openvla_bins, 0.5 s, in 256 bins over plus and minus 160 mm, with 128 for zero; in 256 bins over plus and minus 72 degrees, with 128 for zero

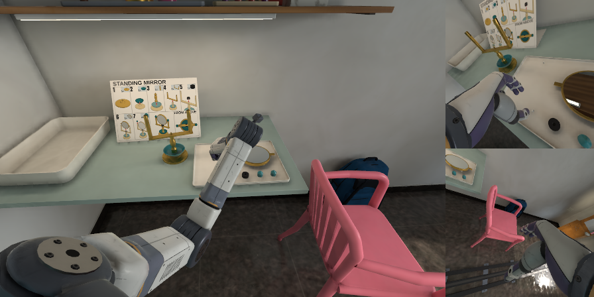R 434 182 199, 0 81 59, 44 -53 72, 96, tips 15 -12 123, 21 106 124, 4 106 125, -13 107 122, -28 104 102. L 14 41 754, 12 68 72, 80 36 -47, 41, tips 15 -19 124, 24 -74 125, 6 -75 125, -10 -40 66, -21 -39 60. Base. Head 36 36. Camera 569, 0 -81 -59

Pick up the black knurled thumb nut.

128 128 128 128 128 128 255 128 128 128 128 128 128 128 128 128 128 128 128 128 128 128 181 150 141 113 135 149 112 128 128 128 128 128 128 128 128 128 128 128 128 129 128 127 128 128 128 128 128
